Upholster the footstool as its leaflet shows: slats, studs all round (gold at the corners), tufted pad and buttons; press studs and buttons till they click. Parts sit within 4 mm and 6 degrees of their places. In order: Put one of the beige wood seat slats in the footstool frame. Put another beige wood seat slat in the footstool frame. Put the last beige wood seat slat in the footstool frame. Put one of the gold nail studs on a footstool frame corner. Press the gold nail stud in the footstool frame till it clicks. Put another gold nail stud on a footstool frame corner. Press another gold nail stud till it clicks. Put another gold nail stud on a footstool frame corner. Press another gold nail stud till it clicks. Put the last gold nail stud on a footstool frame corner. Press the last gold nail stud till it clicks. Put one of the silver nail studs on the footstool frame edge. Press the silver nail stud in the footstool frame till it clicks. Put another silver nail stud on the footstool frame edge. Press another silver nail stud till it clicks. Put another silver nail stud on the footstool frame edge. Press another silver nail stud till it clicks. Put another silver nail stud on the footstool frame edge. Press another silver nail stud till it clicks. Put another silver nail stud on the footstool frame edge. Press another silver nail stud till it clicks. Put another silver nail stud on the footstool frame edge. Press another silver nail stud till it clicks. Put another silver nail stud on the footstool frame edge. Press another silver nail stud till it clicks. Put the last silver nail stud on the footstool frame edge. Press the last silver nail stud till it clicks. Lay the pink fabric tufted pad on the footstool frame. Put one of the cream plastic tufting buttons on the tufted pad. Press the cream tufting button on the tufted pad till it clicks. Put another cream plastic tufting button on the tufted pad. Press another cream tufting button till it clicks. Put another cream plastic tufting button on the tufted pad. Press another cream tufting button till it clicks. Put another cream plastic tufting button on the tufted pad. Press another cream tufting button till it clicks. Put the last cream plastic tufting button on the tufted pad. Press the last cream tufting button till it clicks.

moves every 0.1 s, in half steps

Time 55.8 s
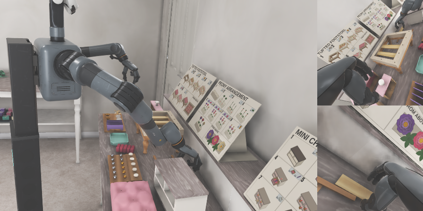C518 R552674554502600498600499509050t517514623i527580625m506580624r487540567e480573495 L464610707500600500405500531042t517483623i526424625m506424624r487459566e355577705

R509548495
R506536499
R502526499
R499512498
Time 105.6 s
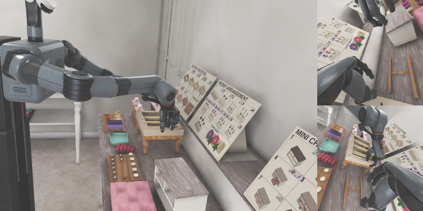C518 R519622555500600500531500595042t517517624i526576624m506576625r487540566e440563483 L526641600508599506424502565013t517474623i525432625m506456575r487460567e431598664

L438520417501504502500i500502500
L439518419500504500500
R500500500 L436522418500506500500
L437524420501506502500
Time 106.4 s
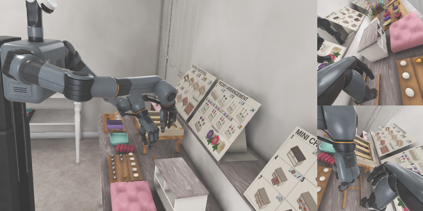C518 R519622555500600500531500595042t517517624i526576624m506576625r487540566e440563484 L500653565508599507428501570012t517474623i525434625m506456575r487460567e426611652

L441542423500506500500
L442542424500506500500
L442542424
L442542424500504500500
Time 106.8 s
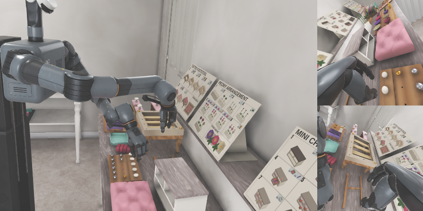C518 R519622555500600500531500595042t517517624i526576624m506576625r487540566e440563484 L488663549508599507431500572012t517474623i525434625m506456575r487460567e423617642

L444540428500506500500
L451536438
L467534459500502500500
L485530481e497502486
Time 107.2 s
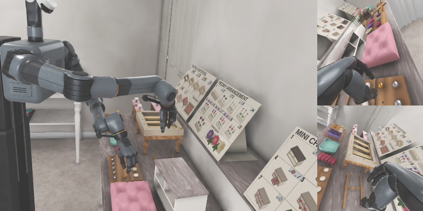C518 R519622555500600500531500595042t517517624i526576624m506576625r487540566e440563484 L480669538508599507433500574012t517474623i525434625m506456575r487460567e420621633

L494520494
hold
hold
hold
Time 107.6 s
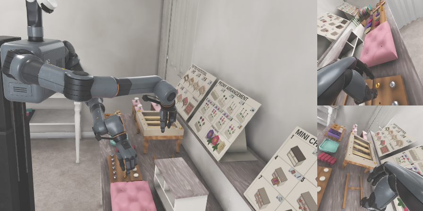C518 R519622555500600500531500595042t517517624i526576624m506576625r487540566e440563484 L479672537508599507433500574012t517474623i525434625m506456575r487460567e420621632

L500510500
L501520502
L498524501
L500524500
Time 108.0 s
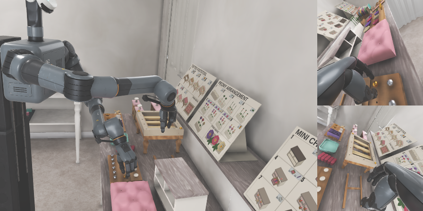C518 R519622555500600500531500595042t517517624i526576624m506576625r487540566e440563484 L479676537508599507433500574012t517474623i525434625m506456575r487460567e420621632

L500516500
L500510500
hold
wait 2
Lt500497500i499505500
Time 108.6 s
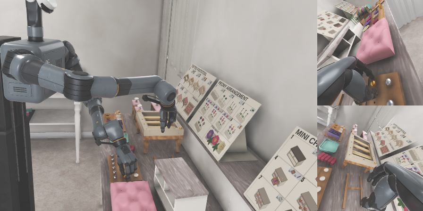C518 R519622555500600500531500595042t517517624i526576624m506576625r487540566e440563484 L479678537508599507433500574012t517474623i525434625m506456575r487460567e419622631

hold
Lt500497501i499506500
Lt500497501i499506500
Lt500496500i499506500
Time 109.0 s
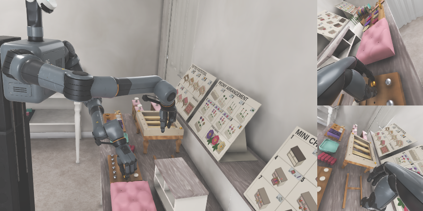C518 R519622555500600500531500595042t517517624i526576624m506576625r487540566e440563484 L479678537508599507433500574006t517470624i525439625m506456575r487460567e419622632

Lt500494500i499507500
Lt500498499i500504499
Lt501494498i500507497r500500499
Lt501491497i499511495m500500497r500500497
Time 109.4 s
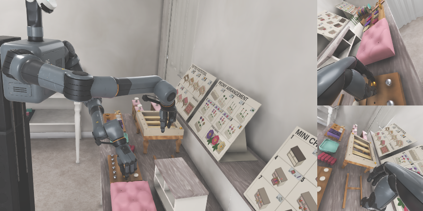C518 R519622555500600500531500595042t517517624i526576624m506576625r487540566e440563484 L479678537508599507433501574003t516469624i525441626m506456575r487460567e419622632

Lt502488497i499513495
L499492503t502489497m500500497r500500497
L499474503m500500497r500500497
L504456512m500500497r500500497
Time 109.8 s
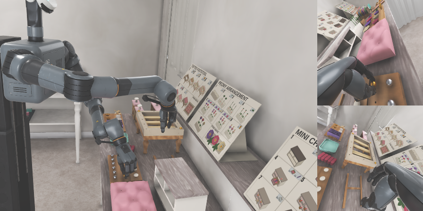C518 R519622555500600500531500595042t517517624i526576624m506576625r487540566e440563484 L479676537508599507433500574002t516467623i524442625m506456571r487460563e419622632

L510442531500498500500t502493498i499509497m500500497r500500497
L517442557501496502500t502496499i499506498m500500497r500500497
L522448579501494502500t503495499m500500497r500499498
L525452591500494500500t503493498i500507497
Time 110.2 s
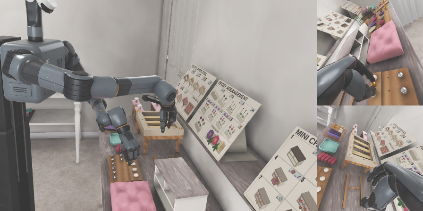C518 R519622555500600500531500595042t517517624i526576624m506576625r487540566e440563484 L482664548507599507431500572003t516468624i524442625m506456567r487460559e420620642

L526452597500494500500t502492498i499508497r500498499
L526452597501494502500t502490498i499509497m500499498r500499499e498472573
L527452594501492502500t502490497i499511496r500499498
L530452595500492500500t502489497i499512496
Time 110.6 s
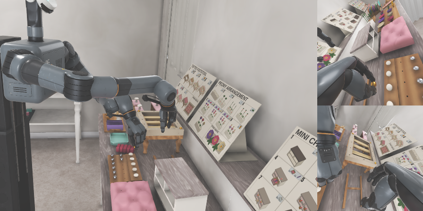C518 R519622555500600500531500595042t517517624i526576624m506576625r487540566e440563484 L488653569507599507427500569002t516468624i524442625m506455565r487458558e419614658

L527454594500494500500m500500499
L527452594501494502500
L526452597501492502500t503491498i499510496
L527452594500492500500t503490498i499511496
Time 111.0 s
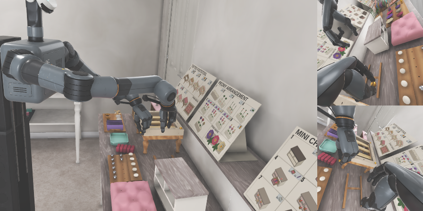C518 R519622555500600500531500595042t517517624i526576624m506576625r487540566e440563484 L494643590507600507424500565002t515468623i524443625m506455564r486458557e415607671

L524456589500494500500t503491498i499510496
L520470571501494502500t503494499i499506498
L513490545t503495499i499505498m500500501r500500501
L508504523m500500502r500500502
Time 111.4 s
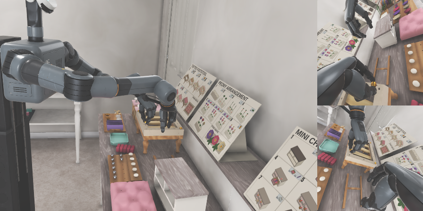C518 R519622555500600500531500595042t517517624i526576624m506576625r487540566e440563484 L498636605506600507421500562003t516468624i524442625m506455564r486458557e412601679

Lm500501503r500501503
L501502502
hold
hold
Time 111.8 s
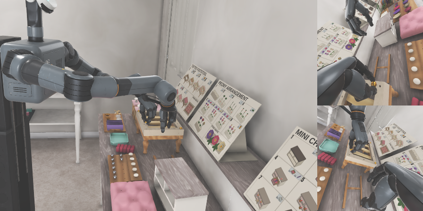C518 R519622555500600500531500595042t517517624i526576624m506576625r487540566e440563484 L498637606506600508421500562003t517468624i524442625m506456567r487459560e412600679

L504508495513500507500
L511516490524500515500
L510516493519500510500t501494498i499507498m500500501
L503516496t501493498i499508498
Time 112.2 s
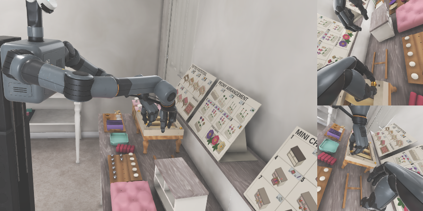C518 R519622555500600500531500595042t517517624i526576624m506576625r487540566e440563484 L500640605499598519422487561003t517468624i524442625m506456567r487459560e418600675

L498514501t501494498i499507498m500499499r500500499
L496512502i500506498m500500499
L498512501r500499500
L500512500t502494499m500500501r500500501
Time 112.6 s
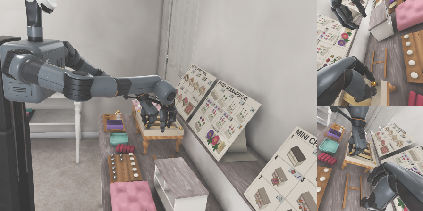C518 R519622555500600500531500595042t517517624i526576624m506576625r487540566e440563484 L499642606500598519422488561003t516469623i524443625m506456566r487458559e418601675

L502510499
Lt503492499i500507498
L500500500t502494498i499505498
hold
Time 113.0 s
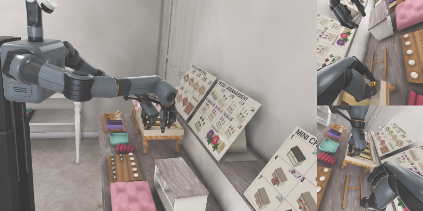C518 R519622555500600500531500595042t517517624i526576624m506576625r487540566e440563484 L499644605499598519422487561003t517469624i524442625m506456567r487459560e418601674

Lt502494498
hold
L500500500t501497499i500503499
L500502500t499500500i500500501
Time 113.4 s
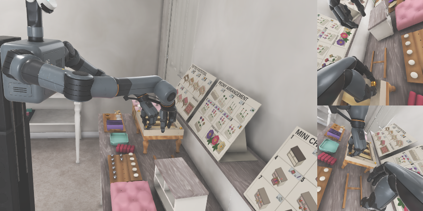C518 R519622555500600500531500595042t517517624i526576624m506576625r487540566e440563484 L499644605499598519422488561003t517469623i524442625m506456567r487459560e418601675

Lt500501500i500499500
Lt500501500i500498500
L500494500t501502500i501497500
L500478500t500502500i500496500
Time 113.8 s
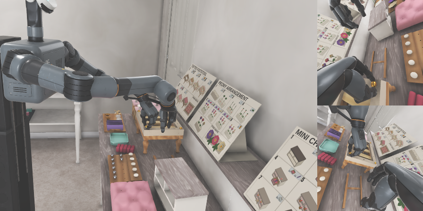C518 R519622555500600500531500595042t517517624i526576624m506576625r487540566e440563484 L499643605499598519422487561006t516471623i525441625m506456567r487459560e418601675

L495472507t501505500i501492500m500500503r500501503
L481484519t500503500m500501505r500501504
L476498524t500501500m500500505r500501505
L482504517i500499500m500500504r500500504
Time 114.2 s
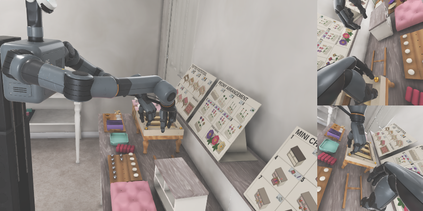C518 R519622555500600500531500595042t517517624i526576624m506576625r487540566e440563484 L496640609499598519422488561013t517474624i525433625m506456572r487460565e415599678

L489512510m500500503
L497520504
L500524500
L498526501
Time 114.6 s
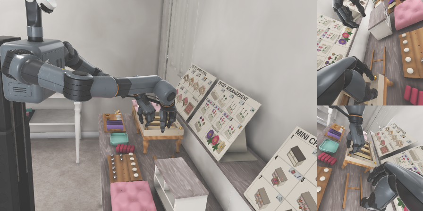C518 R519622555500600500531500595042t517517624i526576624m506576625r487540566e440563484 L495642609500598519422489561010t517474624i525438624m506456575r487459566e413600679

L497528504i500496501
Li501493502
Li501490503
Li501489503
Li501487503
L499510503i501486503
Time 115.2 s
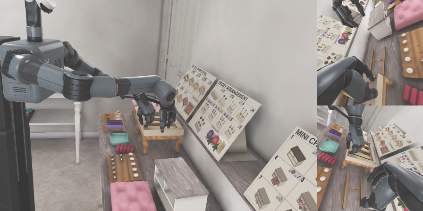C518 R519622555500600500531500595042t517517624i526576624m506576625r487540566e440563484 L495643609501598518422489561009t517474624i525440623m506456575r487459566e413600679

L500492504i501484504
L487484493501500502500i501484503
L467488472497504499500i501486502
L442508458496508497500
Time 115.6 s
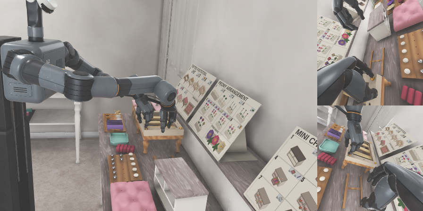C518 R519622555500600500531500595042t517517624i526576624m506576625r487540566e440563484 L492641607500598518422489562017t517474624i526424626m506456575r487459566e412600679

L426530451494508497500i499506499
L421548449494508497500i499510499
L423558448494510497500i499509499
L428564450494510497500
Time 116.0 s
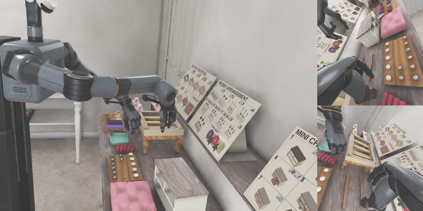C518 R519622555500600500531500595042t517517624i526576624m506576625r487540566e440563484 L476650596504599514427494568013t517474624i525432625m506456575r487459566e403606678

L431568451492510498500
L433566454492510498500
L437562459494510497500
L448558466495508498500
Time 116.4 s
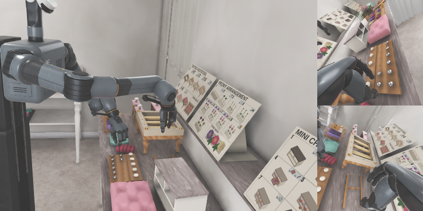C518 R519622555500600500531500595042t517517624i526576624m506576625r487540566e440563484 L462664586507599508432499573013t517474624i525433625m506456575r487459566e393613675

L470548482
L489530492e493504495
hold
hold
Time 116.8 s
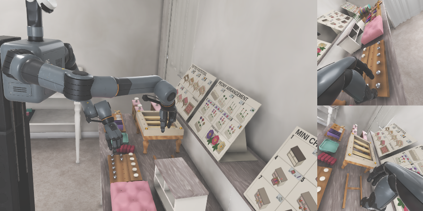C518 R519622555500600500531500595042t517517624i526576624m506576625r487540566e440563484 L458671583507600507433500574013t517474624i525433625m506456575r487459566e390615673

hold
hold
L498510501
L498520501
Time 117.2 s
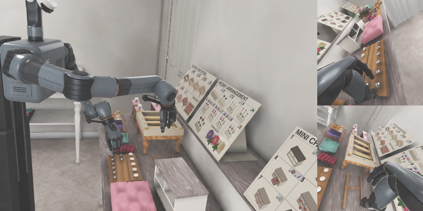C518 R519622555500600500531500595042t517517624i526576624m506576625r487540566e440563484 L457673584507600507433500574013t517474624i525433625m506456575r487459566e390615673

L497526499
L499526498
L500520500
L500510500
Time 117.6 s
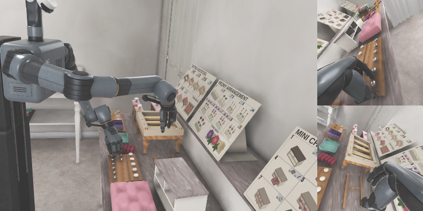C518 R519622555500600500531500595042t517517624i526576624m506576625r487540566e440563484 L457678583507600507433500574013t517474624i525433625m506456575r487459566e389616672

L500504500
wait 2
Lt500496500i499506500
hold
Lt500496500i499506500
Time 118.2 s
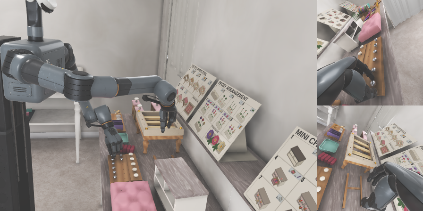C518 R519622555500600500531500595042t517517624i526576624m506576625r487540566e440563484 L457678583507600507433500574008t517471624i525437625m506456575r487459566e389617672

Lt500496500i499506500
Lt500496500i499506500
Lt500496500
Lt500498499i499505498
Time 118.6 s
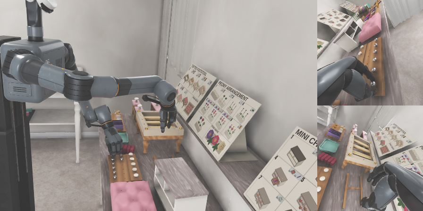C518 R519622555500600500531500595042t517517624i526576624m506576625r487540566e440563484 L457678583507600507433500574003t517468624i525440626m506456575r487459566e389617672

Lt501494498i499508496m500500498r500500499
Lt501490497i499512495m500500497r500500497
hold
L499490503m500500497r500500497
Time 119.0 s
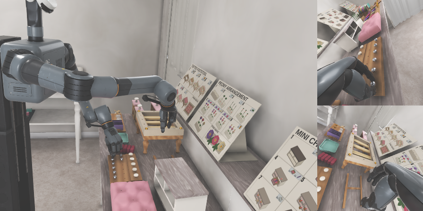C518 R519622555500600500531500595042t517517624i526576624m506576625r487540566e440563484 L457678583507600507433500574002t516467623i525442625m506456572r487459564e389617672

L499474503t502491497m500500497r500500497
L506454511m500500497
L516438526t503490497m500500497r500500497
L527434547500498500500
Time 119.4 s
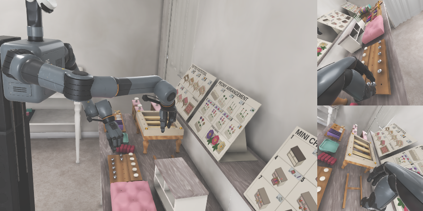C518 R519622555500600500531500595042t517517624i526576624m506576625r487540566e440563484 L459669586507600507433500574002t515468623i524442625m506456569r487459561e391613676

L536436567500496500500m500500497r500499497
L542438580500494500500t503492498i499509497m500500497
L544438583500494500500t503495499i499506498r500499498
L545438580500496500500t503496499i500505498m500499499r500499500
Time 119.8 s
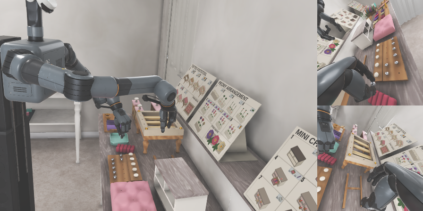C518 R519622555500600500531500595042t517517624i526576624m506576625r487540566e440563484 L467655602507600507430500572002t516468623i524442625m506456565r487458558e392600687

L545438580500496500500m500499501r500500501
L546440582500494500500m500500502r500500502
L546444587500494500500t501495499
L547450588500494500500
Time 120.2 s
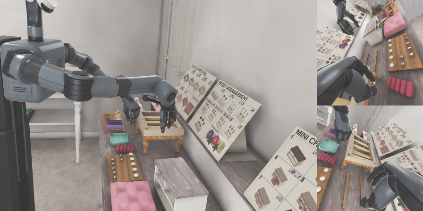C518 R519622555500600500531500595042t517517624i526576624m506576625r487540566e440563484 L477642620507600507428501569003t517469623i525442625m506456567r487458559e393581695

L549458592501494502500
L551468593501494502500t501494499i499506499
L553476596t501493498i499507498
L553486596502496499500m500500499r500500499
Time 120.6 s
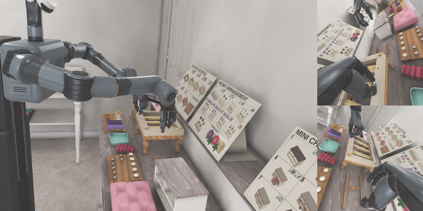C518 R519622555500600500531500595042t517517624i526576624m506576625r487540566e440563484 L488635640506600507426500567003t517468623i524442625m506456567r487458559e393565698

L551494597502494499500t501492498i499509497m500499498r500500498
L551500597500494500500t502491498i499509497r500499498
L552504599500494500500t502490497i499510496m500499498
L552504595i499511496r500499499
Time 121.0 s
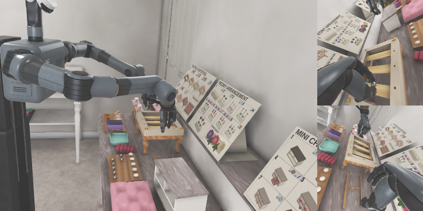C518 R519622555500600500531500595042t517517624i526576624m506576625r487540566e440563484 L497634658506600507423500564003t516468623i524442625m506455565r486458558e395565698

L549504589502496499500t502490497
L540508572502496499500m500500499
L524516546
L509516522
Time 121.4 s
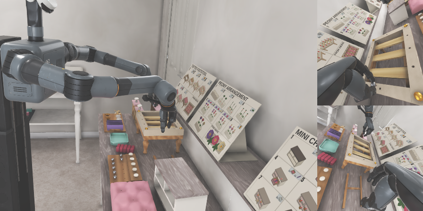C518 R519622555500600500531500595042t517517624i526576624m506576625r487540566e440563484 L507636676506600507422500562002t516468623i524442625m506455563r486457557e400571696

L502508508
hold
L499500498500498500500
hold
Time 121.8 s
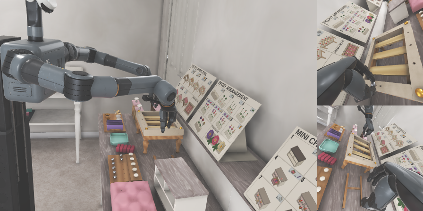C518 R519622555500600500531500595042t517517624i526576624m506576625r487540566e440563484 L508637677506599508421500561002t516468623i524442625m506455563r486457557e400572696

L500500500
L501502497501500502500
L501508493504500503500
L501512493504500503500
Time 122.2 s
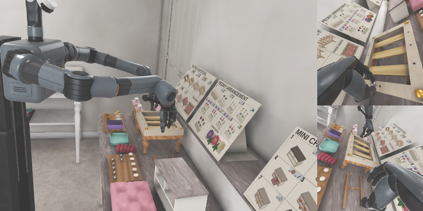C518 R519622555500600500531500595042t517517624i526576624m506576625r487540566e440563484 L508638677505599509421499561002t516468623i524442625m506455563r486457557e401572696

L500514496
L499516498
L500514500
L501512502
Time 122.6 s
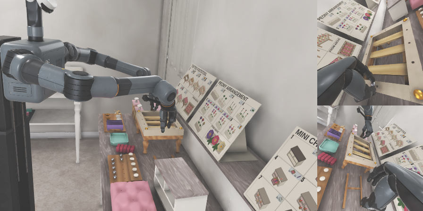C518 R519622555500600500531500595042t517517624i526576624m506576625r487540566e440563484 L508641676504599510421498561002t516468623i524442625m506455563r486457557e402574695

L500512500
L500510500
hold
Lt503493499i499507498
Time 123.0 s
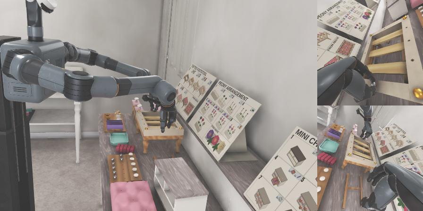C518 R519622555500600500531500595042t517517624i526576624m506576625r487540566e440563484 L508643677504599510421498561002t516468623i524442625m506455563r486457557e402575695

L499498498t503496499i500505498m500501501r500501501
Lm500501502r500501502
L500500500t501498499i500503499m500500501r500500501
L500502500t499499500i500500501m500499499r500499499
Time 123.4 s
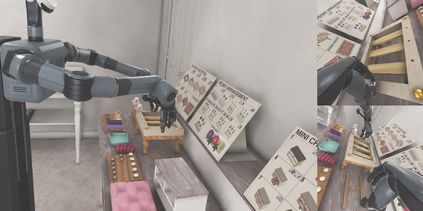C518 R519622555500600500531500595042t517517624i526576624m506576625r487540566e440563484 L508643677505599510421498561003t517469623i524442625m506456565r487458558e402575695

Lt499500500i500499500
Lt499501500i500499500
L500492500t499502500i500498500
L500480500t500503500i500497500
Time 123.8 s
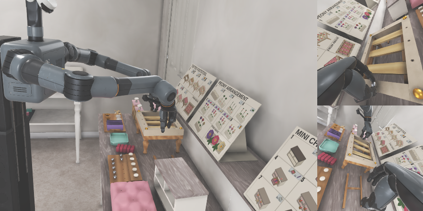C518 R519622555500600500531500595042t517517624i526576624m506576625r487540566e440563484 L508643677504599510421498561006t516470623i525440626m506455563r486457557e402575695

L492476506t500505500i501493499m500501504r500502504
L481486519m500502507r500502506
L477500526t501502500m500502507r500502507
L483504520m500500507r500501505
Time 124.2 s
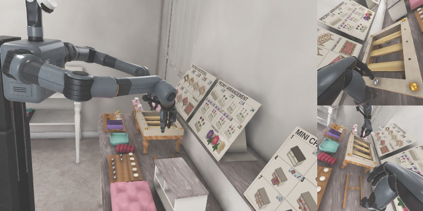C518 R519622555500600500531500595042t517517624i526576624m506576625r487540566e440563484 L505640680505599510421498561012t516474623i525434625m506457569r487459562e399571696

L491512509r500501504
L497520504m500499503
L500522500m500500502
L498528501i500499501
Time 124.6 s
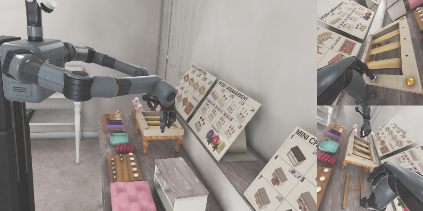C518 R519622555500600500531500595042t517517624i526576624m506576625r487540566e440563484 L504642681505599509421499561012t517474623i525435624m506456574r487460566e398572696

L497530504
Li500496502
Li501494502
Li501493503
L495526507i501491503
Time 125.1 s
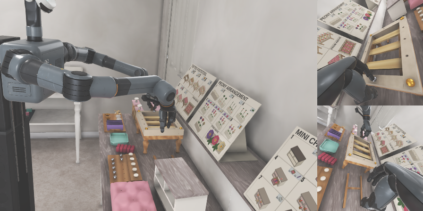C518 R518622554500600500531499595042t517517624i526576624m506576625r487540566e440563484 L504642680506599509421500561010t517474623i525438624m506456575r487460566e398573696

L495516507
L497500506i501490503e504486503
L494482489i501491502
R503500501 L487464459501502502500
